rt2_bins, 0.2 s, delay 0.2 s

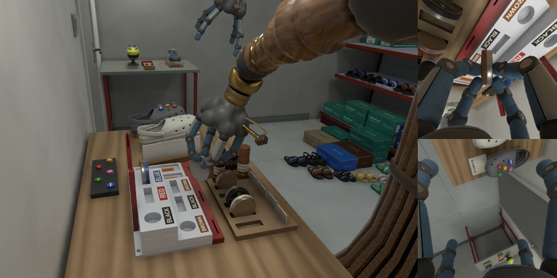R 591 -475 415, 37 -17 -91, 67 -63 39, 195, tips 0 -110 179, 109 0 179, 0 109 179, -109 0 179. L 635 65 162, 37 -11 -92, -4 99 -14, 24, tips 0 22 177, 22 -2 177, 3 -21 177, -20 3 177. Camera 646 774 531, -3 -91 -40, -100 2 3

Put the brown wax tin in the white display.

0 128 128 128 128 128 128 0 128 128 128 128 128 128 128 128 128 128 128 128 144 117 123 134 145 103 243 129 128 128 128 128 128 127 128 128 128 127 128
